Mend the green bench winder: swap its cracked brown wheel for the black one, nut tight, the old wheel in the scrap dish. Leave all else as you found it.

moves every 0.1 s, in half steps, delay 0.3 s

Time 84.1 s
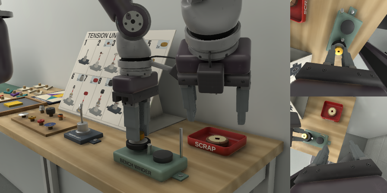C513 R524536364515588544594500467066e496418336 L493555395500600500444500417024e448444397

L497498500498606501500
L497498500498606501500
L497498500498606501500
L497498500498606501500
L497498500497606502500
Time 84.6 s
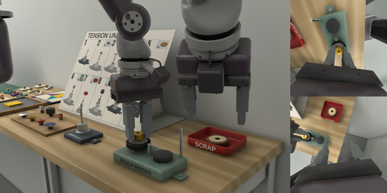C513 R524536364515588544594500467066e496418336 L493555395500600501404500473024e448444396

L497498500497604502500
L496498501498604501500
L496498501498606501500
L496498501498606501500
L496498501498606501500
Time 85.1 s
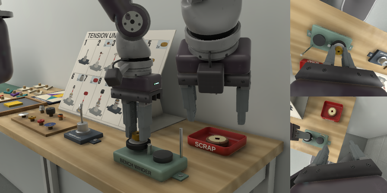C513 R525536364515588544594500467066e496418336 L493555395500600500424500565024e448444397

L496498501498606501500
L496498501498606501500
L496498501498606501500
L496498501498606501500
L496498501498606501500
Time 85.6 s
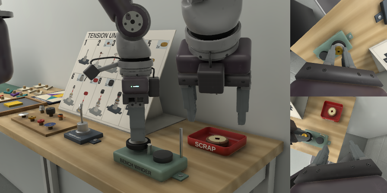C513 R525536364515588544594500467066e496418336 L493555395500600500512500599024e449444397

L496498501498606501500
L496498501498606501500
L496498501498606501500
L496498501498606501500
L496498501498606501500
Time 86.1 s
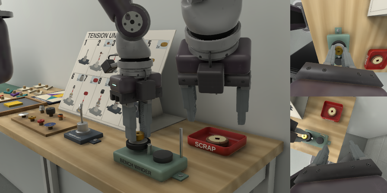C513 R525536364515588544594500467066e496418336 L493555395500600501589499545024e449444396

L496498501500606503500
L496498501500606503500
L496498501498606501500
L496498501498606501500
L496498501498600501500
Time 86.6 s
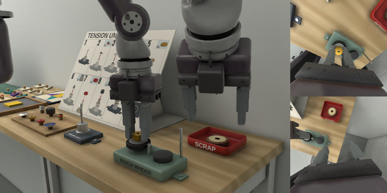C513 R525536364515588544594500467066e496418336 L493555395500600500587500451024e449444396

L497498500498562501500
L497498500500522500500
L497498500500504500500
hold
hold
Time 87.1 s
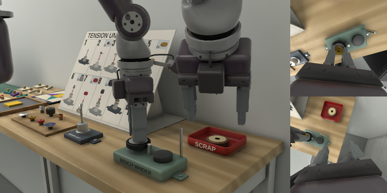C513 R525536364515588544594500467066e496418336 L493555395500600500521500402024e449444397

L497498500500500500510
hold
hold
hold
L498498501500492500500
